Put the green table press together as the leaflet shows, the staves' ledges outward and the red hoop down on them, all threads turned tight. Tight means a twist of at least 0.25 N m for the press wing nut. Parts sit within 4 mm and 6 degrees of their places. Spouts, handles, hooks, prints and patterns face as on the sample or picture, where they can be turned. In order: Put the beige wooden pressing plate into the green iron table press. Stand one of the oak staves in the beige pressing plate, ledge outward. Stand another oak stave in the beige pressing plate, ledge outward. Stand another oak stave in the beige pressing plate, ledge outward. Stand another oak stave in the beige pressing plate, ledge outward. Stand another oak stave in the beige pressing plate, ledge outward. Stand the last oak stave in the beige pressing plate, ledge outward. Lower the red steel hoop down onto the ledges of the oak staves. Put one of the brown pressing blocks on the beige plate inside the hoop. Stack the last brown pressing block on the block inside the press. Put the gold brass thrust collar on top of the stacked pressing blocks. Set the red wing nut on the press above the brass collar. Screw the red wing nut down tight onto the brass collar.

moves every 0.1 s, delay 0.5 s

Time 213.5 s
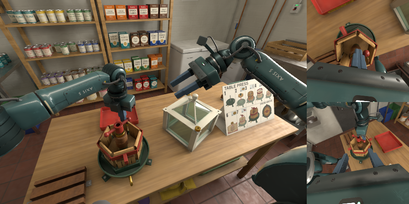C538 R515559342419558492491500600060e609561300 L469602348500600501596500471000e422546288 E480538

L455501488
L456501506
L461500523
L475500538
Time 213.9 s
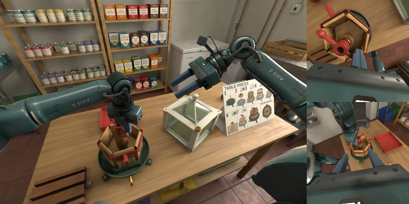C538 R515559342419558492491500600060e609561300 L473603331500600502596500471000e416548286 E480538

L492500545
L510501544
L527501537
L541500521
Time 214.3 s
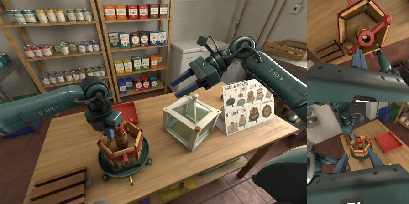C538 R515559342419558493491500600060e609561300 L456603329501600501596500471000e401548278 E480538

L546500504
L542500486
L535501470
L517501458
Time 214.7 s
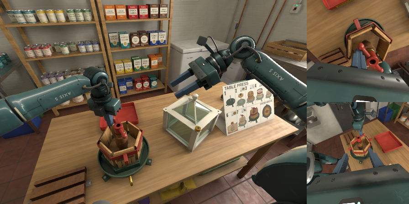C538 R515559342419558493491500600060e609561300 L455603346501600500596499471000e410547283 E480538

L500501454
L482501459
L466501470
L456501487
